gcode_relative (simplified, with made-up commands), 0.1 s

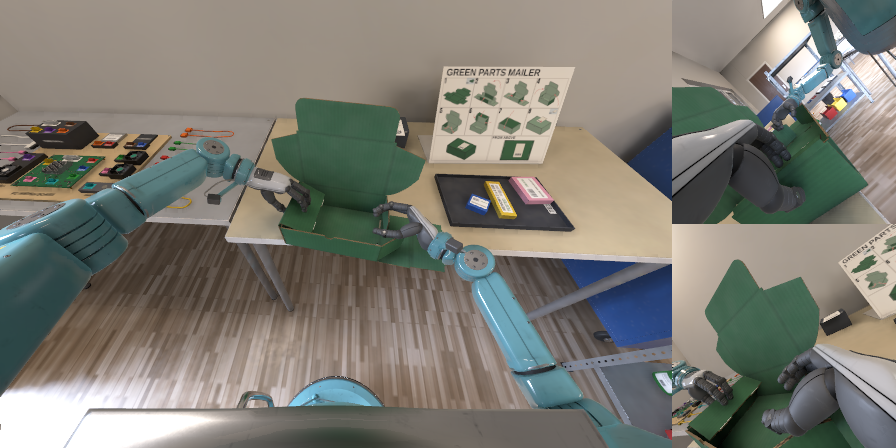R 509 -106 881, 13 97 -22, 99 -11 11, 41, tips 16 20 124, 21 77 125, 6 76 125. L 560 111 873, -3 -40 -92, 9 91 -40, 40, tips 15 -19 124, 21 -74 125, 4 -75 125. Base. Head 0 52. Camera 157 1 1318, 62 0 -79, 0 -100 0

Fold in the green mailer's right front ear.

T1 G91 G1 X0.2 Y0.1 Z1.4 A0.0 B1.5 C-0.3 S41.4
T1 M100 (index) 0.0 1.0 0.0
T2 G91 G1 X0.0 Y0.0 Z0.0 A0.0 B0.0 C0.0 S36.9
